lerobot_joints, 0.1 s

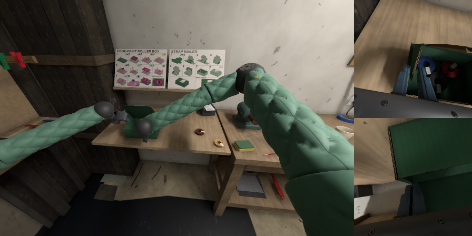R joints 106 17 -119 110 -143 86 119, 821 40 95, 85 -19 -49, 22 98 -1, 2. L joints 70 54 -68 115 48 -66 48, 850 234 125, 70 -17 -69, -24 -97 -1, 18. Torso joints 638. Base. Head -8 31. Camera 153 -9 539, 84 -12 -52, -14 -99 0
{"right_j1.pos": 105.6, "right_j2.pos": 16.6, "right_j3.pos": -118.9, "right_j4.pos": 110.4, "right_j5.pos": -143.2, "right_j6.pos": 85.6, "right_j7.pos": 119.1, "right_grip.pos": 2, "left_j1.pos": 70.0, "left_j2.pos": 54.4, "left_j3.pos": -68.5, "left_j4.pos": 114.7, "left_j5.pos": 47.8, "left_j6.pos": -66.4, "left_j7.pos": 47.5, "left_grip.pos": 16, "t1.pos": 637.5, "forward.pos": 0.0, "left.pos": 0.0, "turn_left.pos": 0.0, "pan.pos": -8.1, "tilt.pos": 30.9}

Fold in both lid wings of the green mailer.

{"right_j1.pos": 105.6, "right_j2.pos": 16.5, "right_j3.pos": -119.0, "right_j4.pos": 110.3, "right_j5.pos": -143.2, "right_j6.pos": 85.7, "right_j7.pos": 119.2, "right_grip.pos": 3, "left_j1.pos": 70.4, "left_j2.pos": 55.2, "left_j3.pos": -68.2, "left_j4.pos": 115.6, "left_j5.pos": 49.0, "left_j6.pos": -66.8, "left_j7.pos": 46.8, "left_grip.pos": 16, "t1.pos": 637.7, "forward.pos": 0.0, "left.pos": 0.0, "turn_left.pos": 0.0, "pan.pos": -7.9, "tilt.pos": 31.0}
